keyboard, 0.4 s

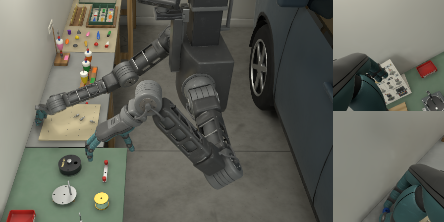R -597 1361 1478, -41 90 -17, -37 0 93, 2, tips 15 34 124, 16 59 126, 7 44 70, -10 41 62. L -129 837 799, 0 100 0, 99 0 15, 96, tips 15 12 123, 21 -106 124, 4 -106 125, -13 -107 122. Base. Camera 1389, 2 65 76, 100 -4 0

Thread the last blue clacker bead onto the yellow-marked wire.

R> d48 r27 w55 q2 x2
